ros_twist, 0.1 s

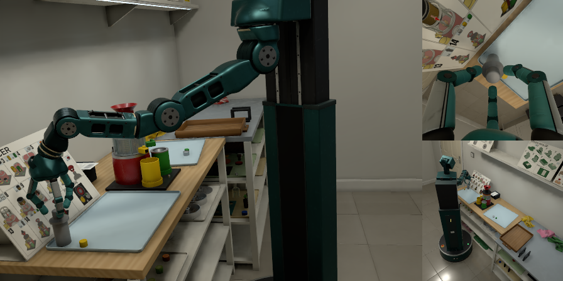R 684 -231 891, 0 0 -100, -76 65 0, 46, tips 0 -31 152, 27 16 152, -27 16 153. Base. Camera 1061 823 1320, -65 -71 -26, -72 69 -9

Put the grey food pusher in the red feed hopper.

twist: {linear: {x: -0.002, y: -0.001, z: -0.031}, angular: {x: 0.00, y: 0.00, z: 0.00}}
gripper: {position: 0.046}
thumb: {thumb_x: 0.000, thumb_y: 0.000, thumb_z: 0.000}
index: {index_x: 0.000, index_y: 0.000, index_z: 0.000}
middle: {middle_x: 0.000, middle_y: 0.000, middle_z: 0.000}
cmd_vel: {linear: {x: 0.000, y: 0.000}, angular: {z: 0.00}}
